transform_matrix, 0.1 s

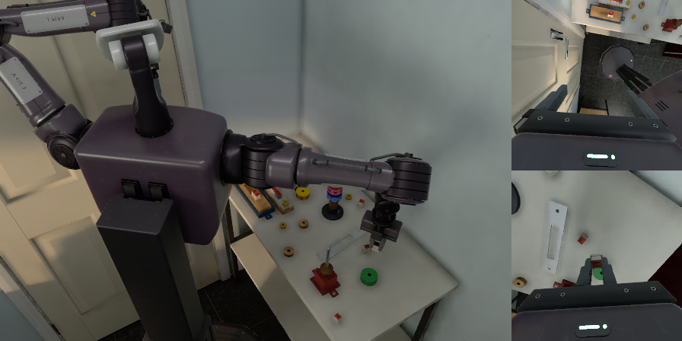R 267 -535 93, 0 0 -100, -31 -95 0, 17. L 324 139 584, 0 0 -100, -70 -71 0, 110. Base. Camera -614 -384 1227, 70 18 -69, 20 -98 -5
right matrix: 0.950 -0.312 0.002 0.267 -0.312 -0.950 0.002 -0.535 0.002 -0.003 -1.000 0.093; gripper: 0.017
left matrix: 0.711 -0.704 -0.005 0.324 -0.704 -0.711 0.002 0.139 -0.005 0.002 -1.000 0.584; gripper: 0.110
base: 0.000 0.000 0.000

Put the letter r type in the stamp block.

right matrix: 0.846 -0.533 0.002 0.281 -0.533 -0.846 0.002 -0.477 0.000 -0.003 -1.000 0.096; gripper: 0.000
left matrix: 0.710 -0.704 -0.003 0.322 -0.704 -0.710 0.001 0.139 -0.002 0.001 -1.000 0.585
